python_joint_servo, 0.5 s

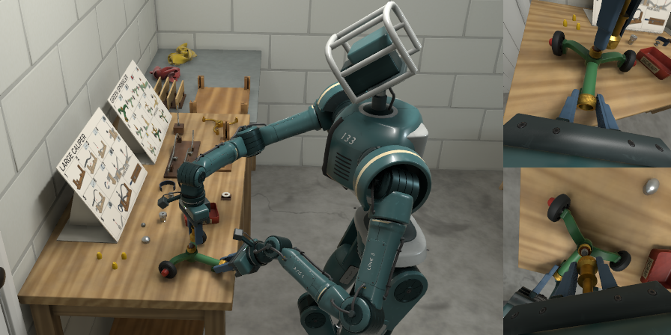R joints 68 6 -68 67 63 -99 -147, 524 -11 89, -1 -1 -100, 37 -93 0, 34. L joints 21 36 -58 116 4 -48 -139, 455 48 24, 70 -43 -57, -53 -85 0, 31. Torso joints 438. Base. Camera 540 1347 1111, -11 -86 -51, -99 12 1
right.servo_j([1.191, 0.109, -1.193, 1.174, 1.098, -1.722, -2.558])
right.gripper.move(0.034)
left.servo_j([0.370, 0.620, -1.010, 2.019, 0.073, -0.846, -2.428])
left.gripper.move(0.031)
torso.move(0.438)
base.move(0.000, 0.000, 0.000)

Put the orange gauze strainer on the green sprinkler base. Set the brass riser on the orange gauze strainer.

right.servo_j([1.197, 0.057, -1.205, 1.053, 1.079, -1.671, -2.615])
right.gripper.move(0.025)
left.servo_j([0.369, 0.619, -1.009, 2.018, 0.069, -0.847, -2.426])
left.gripper.move(0.020)
